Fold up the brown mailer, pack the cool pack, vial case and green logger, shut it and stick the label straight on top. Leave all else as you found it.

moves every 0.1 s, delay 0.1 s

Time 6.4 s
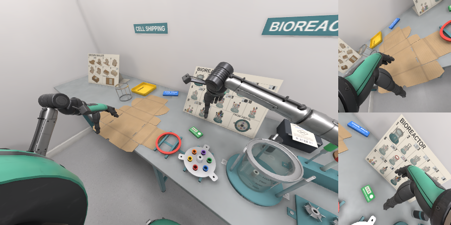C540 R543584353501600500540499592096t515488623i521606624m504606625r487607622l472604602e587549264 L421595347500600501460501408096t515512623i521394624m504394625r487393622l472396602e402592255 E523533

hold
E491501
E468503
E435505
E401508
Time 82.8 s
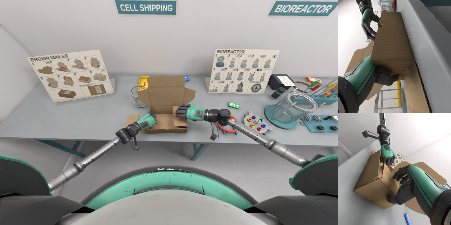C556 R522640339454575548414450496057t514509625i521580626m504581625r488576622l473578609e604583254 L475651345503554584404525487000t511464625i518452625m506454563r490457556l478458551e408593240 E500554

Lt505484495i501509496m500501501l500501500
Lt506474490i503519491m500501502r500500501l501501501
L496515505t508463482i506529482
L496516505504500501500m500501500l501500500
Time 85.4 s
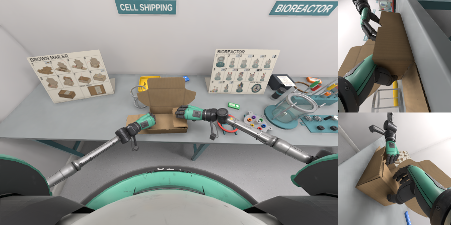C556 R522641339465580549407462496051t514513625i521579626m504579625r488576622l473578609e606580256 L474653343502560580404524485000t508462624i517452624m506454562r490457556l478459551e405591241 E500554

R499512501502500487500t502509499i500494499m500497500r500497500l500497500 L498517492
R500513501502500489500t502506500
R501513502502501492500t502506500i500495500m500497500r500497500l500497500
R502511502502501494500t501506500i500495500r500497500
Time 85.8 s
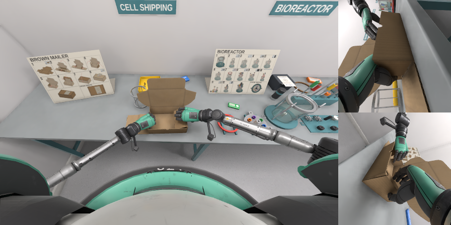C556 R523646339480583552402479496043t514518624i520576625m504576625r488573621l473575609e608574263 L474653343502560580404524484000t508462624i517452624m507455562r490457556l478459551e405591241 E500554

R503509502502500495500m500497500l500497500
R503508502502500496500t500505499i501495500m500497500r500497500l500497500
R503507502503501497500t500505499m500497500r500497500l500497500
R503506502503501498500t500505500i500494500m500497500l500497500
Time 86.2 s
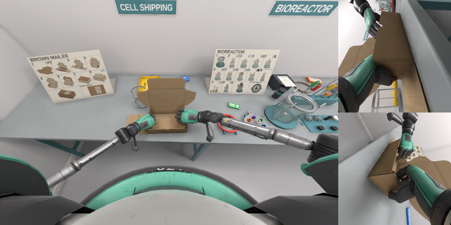C556 R524649339485583555401485496035t515523624i521572625m504573625r488569621l473571609e608573265 L474653343502560580404524484000t508462624i517452624m507455562r490457556l478459551e405591241 E500554

R504506502t501505499i500494499m500497499r500497500l500497500
R504505502501500501500t501506499i500493499m500497499
R504503501501500502500t501508498i500493499m500496499r500497500l500497500
R504502501500500504500t501507499
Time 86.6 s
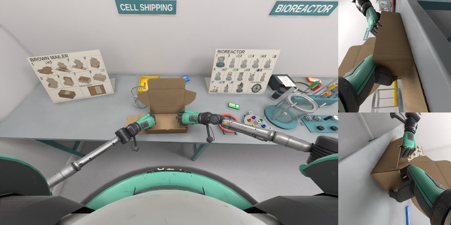C556 R525651340485581557401485496026t515528623i521568625m504569624r488566621l473568609e608574264 L474653343502560580404524484000t508462624i517452624m507455562r490457556l478459551e405591241 E500554

R504501502499500506500t501507499i499494499m500497500r500498500l500498500
R503500501500500507500t501507499i499493499m500497500r500498500l500498500
R502499501500500507500t501507498i500492498m500496500r500497500l500497500
R502499501500500507500t501509498i500491498m500496500r500497499l500497500
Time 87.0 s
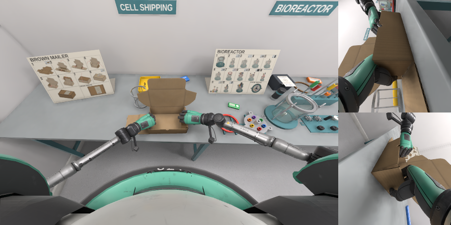C556 R527651339478580556403477496018t516533622i521565625m504566624r488565622l473566609e607579258 L474653343502560580404524484000t508462624i517452625m507455562r490457556l478459551e405591241 E500554

R502498502500500507500t500510497i500490497m500495499r500496499l500497500
R501498503500501506500t500512497i499490498l500499500
R501498503500501505500t501514496i499490497m500495498l500498500
Rt501515495i499490497
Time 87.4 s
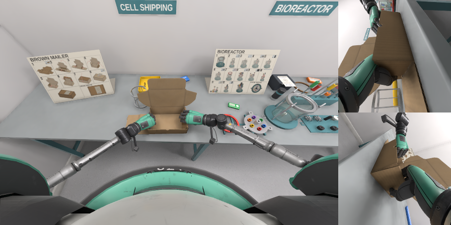C556 R527651339471578556405468496016t515533623i521563625m504564625r488564622l473565610e605583254 L474653343502560580404524484000t508462624i517452625m507455562r490457556l478459551e405591241 E500554

R501498503t501517495i500489497m500494499r500495498
R501498503500501501500t501518494m500494498l500496499
Rt501519493i500488496m500494498
Rt501520493i499487496m500493498l500495499
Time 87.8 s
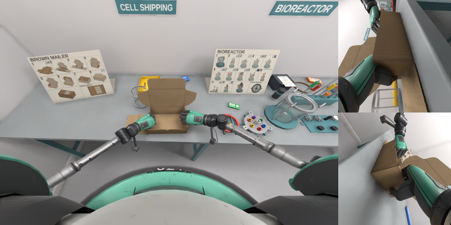C556 R527651339470577556406467496014t515534623i521561625m504563625r488564622l473566610e604583253 L474653343502560580404524484000t508462624i517452625m507455562r490457556l478459551e405591241 E500554

Rt502521492l500496499
Rt502522491m500493497
R500500502501501496500t502524491i499487495m500493497
R499502502502501490500t502525490i499486495m500492497r501495498
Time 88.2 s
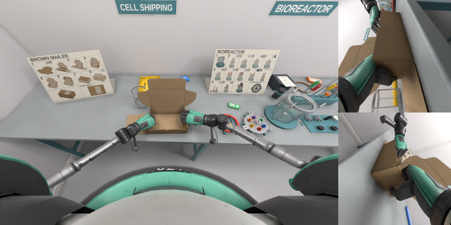C556 R527651339472578556405469496012t515534623i521560625m504562625r487563621l473565609e605583254 L474653343502560580404524484000t508462624i517452625m507455562r490457556l478459551e405591241 E500554

R498503502502501486500
R498505501502501485500t502527489i499484494m500491497
R499506500502501487500t502528488e506477526
R500506500501501490500t502530487i499482493m501491497r500498500e501489515
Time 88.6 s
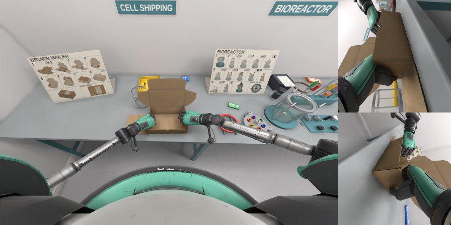C556 R527651340486579559401486496011t516535623i521560625m504560624r488561620l473562609e608575262 L474653343502560580404524484000t508462624i517452625m507455562r490457556l478459551e405591241 E500554

R499507500501500491500e497503502
R499508500501500490500e494513493
R499509500501501487500e490518490
R499510500501501485500e488518492
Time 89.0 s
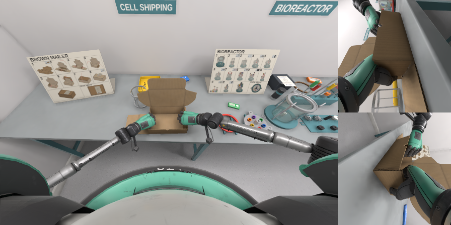C556 R526651339497579562400499496010t516535623i519560625m504559624r488559620l473562609e608574264 L474652343502560580404524484000t508462624i517452625m507455562r490457556l478459551e405591241 E500554

R499510501500501484500t502529486m500494497r500499500
R497507501500500484500t503528487i501485494m500494498
R498508501500500484500
R498508501500500486500
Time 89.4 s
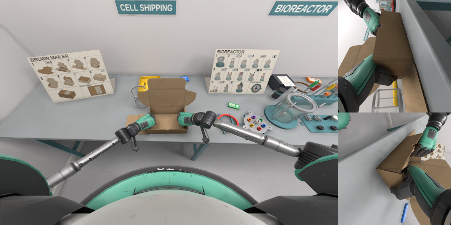C556 R526652340515576563402522497004t515537623i520557624m504556623r488558620l473562609e604580262 L474653343502560580404524484000t508462624i517452625m507455562r490457556l478459551e405591241 E500554

Rt502529486m500496499r500499500
R500508501499500497500
hold
Rt504530485m500496498r500499500
hold
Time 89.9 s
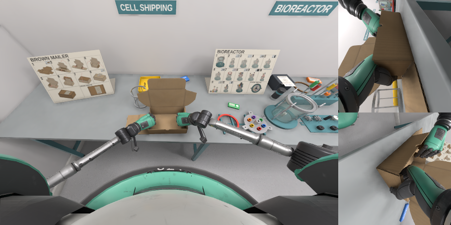C556 R526652340521575563405530497004t516536623i521556624m504554623r488557620l473562609e601582263 L474653343502560580404524484000t508462624i517452625m507455562r490457556l478459551e405591241 E500554

hold
R501507500t502519493i499491497m500498499
R502506500498500500500t500503499i500498500m500499500
R502505500t500499500i500501500m500501500r500501500l500501500
R502503500497501500500t500499500i501501500m500502500r500502500l500502500
R500493499491503502500t500499500i500502500m500503500r500503500l500503500
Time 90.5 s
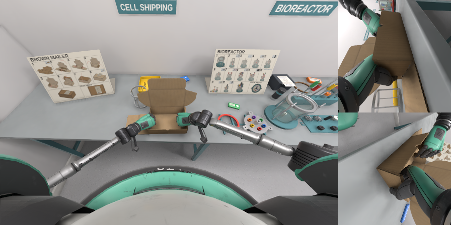C556 R527653339521576562404529497007t515534623i521558625m504555623r488557620l473562609e601581263 L474653342502560580404524484000t508462624i517452625m507455562r490457556l478459551e405591241 E500554

R497482499486504504500t500498500i500502500m500503500r500504500l500503500
R494476500484504505500t500492500i500508500m500509501r500509501l500507500
R492475500482504504500t500485500i500514501m500515502r500514501l500512500e497489519
R490475501482504502500t499479500i500519501m500515502r500513501l500514500e493490521
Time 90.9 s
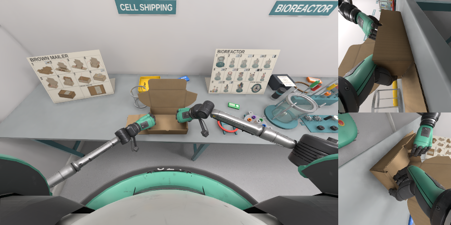C556 R525646337519588544403523497019t516528624i521564625m504562624r488564621l473568609e601578267 L474653342502560580404524485000t508461624i517452625m507455562r490457556l478459551e405591241 E500554

R487477501482504501500t499475499i500519500m500516501r500515501l500518500
R478484501481504500500t500481500i500519500m500517501r499518500l500515500
R471492501482504499500t500485500i500518500m500519501r499520500l500514498
R476500500489503499500t500490501i500513500m500520500r500517499l500510497
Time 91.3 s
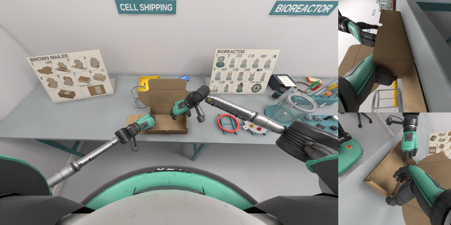C556 R518638336520596517402521496068t515503624i521588626m504583626r488585622l473590609e596576276 L474653342502560580404524485000t508461624i517452625m507455562r490457556l478459551e405591241 E500554

R486504500i500508499r500512500l500508496
R495504501500500500500t500497500i500504500
hold
hold
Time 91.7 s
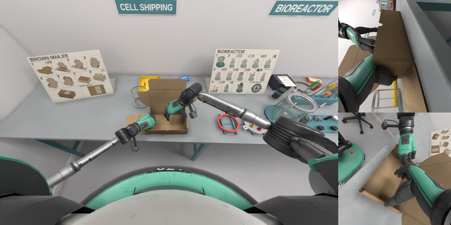C556 R513639336521597511402521497090t515495625i521599625m503599625r488600622l473596606e589577280 L474653342502560580404524485000t508461623i517452625m507455562r490457556l478459551e405591241 E500554

hold
R500505499500501500500
R501509497500502500500
R501511498500502500500
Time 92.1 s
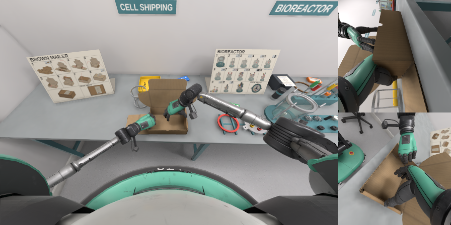C556 R513640335521597511402521498090t515494624i521600626m503599625r488600622l473596606e589577280 L474653342502560580404524485000t508461623i517452625m507455562r490457556l478459551e405591241 E500554

R501511500
R501514500
R502517500t502503501
R504516500t503506502
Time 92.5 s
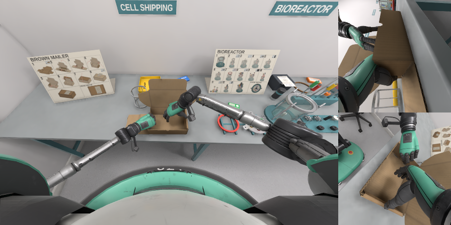C556 R512642336522597512403522499096t513488623i521600626m503599625r488600622l473596606e588578280 L474653343502560580404524485000t508461624i517452624m507455562r490457556l478459551e406591241 E500554

Rt504509503
R506513501t505512504
Rt505514504
Rt505515504
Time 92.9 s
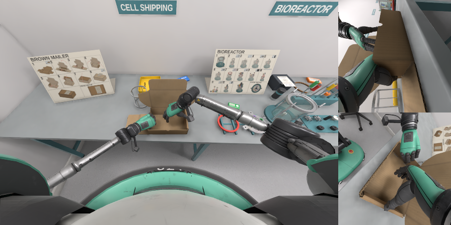C556 R512643336524596512403524500096t513486622i521600626m503599625r488600622l473596606e587579280 L475653342502560580404524484000t508462624i517452624m507455562r490457556l478459551e406591241 E500554

Rt505517504
Rt506517504
R505515500t506518504 L498517497
R506516500t506518504 L498517496
R506518500t506519503 L498518495
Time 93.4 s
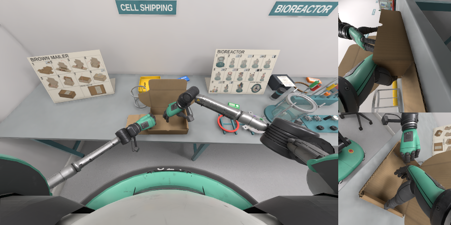C555 R512643336524596512403524500096t513489623i521600626m503599625r488600622l473596606e587578281 L475653342502560580404524484000t508462624i517452624m507455562r490457556l478459551e406591241 E500554

R507519500t507520503 L498518495
Rt507522503
Rt507524504
R507518500t507525504
